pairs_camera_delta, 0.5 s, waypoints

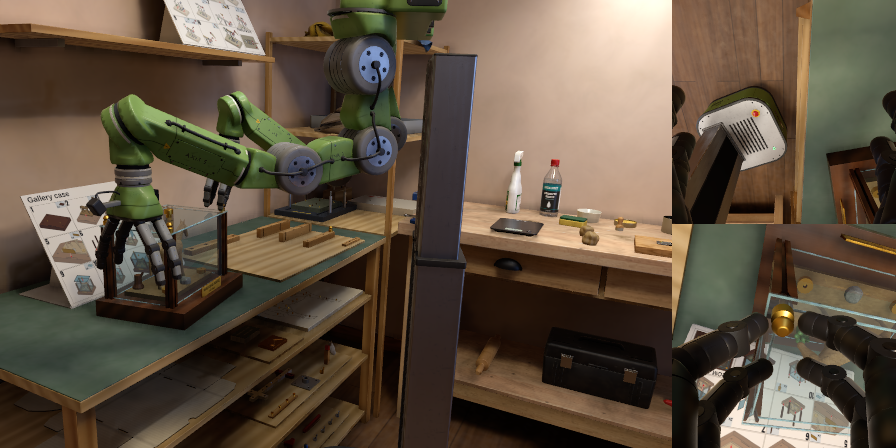R -323 -58 1464, -24 94 22, 0 23 -97, 19, tips 18 -17 146, 18 17 146, -18 17 146, -18 -16 146. L -351 77 969, -4 97 23, -87 -14 47, 126, tips 18 74 147, 18 -74 147, -18 -74 147, -18 74 147. Base. Camera 1356, 4 -97 -23

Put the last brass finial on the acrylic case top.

R: position x=+1 y=-1 z=+1 grip=-1 thumb thumb_x=+0 thumb_y=+0 thumb_z=+0 index index_x=+0 index_y=+0 index_z=+0 middle middle_x=+0 middle_y=+1 middle_z=+0 ring ring_x=+0 ring_y=-1 ring_z=+0 | L: position x=+0 y=+0 z=+0 rotation rx=-0.1 ry=+0.0 rz=+0.0 | base forward=+0 left=+0 turn_left=+0.0
